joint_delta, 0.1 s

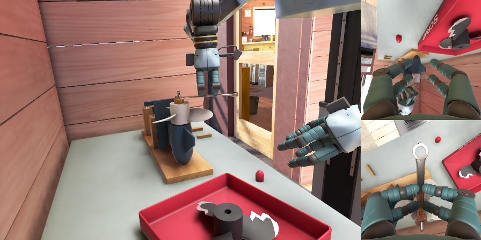R joints 48 33 -73 117 55 -98 6, 352 -78 214, 0 0 -100, 33 94 0, 3, tips 19 -10 109, 19 9 109, -19 9 109, -19 -11 109. L joints -32 75 -35 124 -108 -5 48, 273 164 145, 47 -67 -58, 81 58 0, 34, tips 19 25 131, 19 -25 131, -19 -25 131, -19 25 131. Torso joints 839. Base. Camera 605 536 355, -26 -92 -29, -96 29 -7

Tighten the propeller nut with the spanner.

R501485503487498495522497t500508493i500491493m500489491r500512492 L511504489498493496511499t500499500i500500500m500500500r500500500 B500500500
